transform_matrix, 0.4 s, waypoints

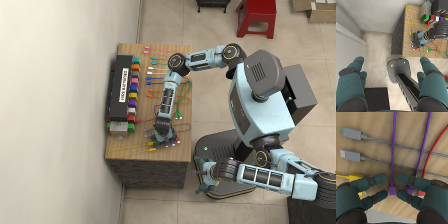R 437 -65 805, 0 0 -100, -99 -16 0, 15, tips 19 -16 109, 19 15 109, -19 16 110, -19 -16 110. L 344 228 1154, 29 -21 -93, -21 -97 15, 112, tips 19 66 131, 19 -66 131, -19 -66 131, -19 66 131. Base. Camera 522 477 2435, -8 -39 -92, -97 22 -1
right matrix: 0.162 -0.987 -0.005 0.437 -0.987 -0.162 0.004 -0.065 -0.005 0.004 -1.000 0.805; gripper: 0.015; thumb: 0.019 -0.016 0.109; index: 0.019 0.015 0.109; middle: -0.019 0.016 0.110; ring: -0.019 -0.016 0.110
left matrix: 0.933 -0.211 0.291 0.344 -0.153 -0.965 -0.211 0.228 0.326 0.153 -0.933 1.154; gripper: 0.112; thumb: 0.019 0.066 0.131; index: 0.019 -0.066 0.131; middle: -0.019 -0.066 0.131; ring: -0.019 0.066 0.131
base: 0.000 0.000 0.000

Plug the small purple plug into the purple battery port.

right matrix: 0.161 -0.987 -0.001 0.437 -0.987 -0.161 0.004 -0.066 -0.004 0.000 -1.000 0.788
left matrix: 0.933 -0.211 0.291 0.344 -0.153 -0.966 -0.211 0.228 0.325 0.152 -0.933 1.154
